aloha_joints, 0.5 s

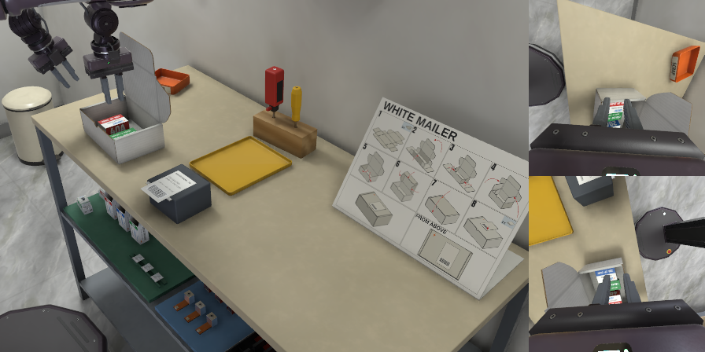R joints 90 24 -107 103 -73 -4 90, 424 -67 215, 0 0 -100, -98 21 0, 23. L joints 79 65 -115 118 -36 -30 37, 439 220 157, 39 -12 -91, 92 1 39, 24. Torso joints 939. Base. Camera -198 -1274 886, 57 59 -58, 72 -69 1
[1.376, 1.131, -2.005, 2.053, -0.629, -0.532, 0.650, 0.22, 1.572, 0.424, -1.875, 1.790, -1.274, -0.071, 1.569, 0.21, 0.939, 0.000, 0.000, 0.000]

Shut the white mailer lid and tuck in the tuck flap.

[1.376, 1.131, -2.005, 2.053, -0.629, -0.531, 0.651, 0.22, 1.572, 0.423, -1.874, 1.788, -1.276, -0.069, 1.568, 0.11, 0.939, 0.000, 0.000, 0.000]
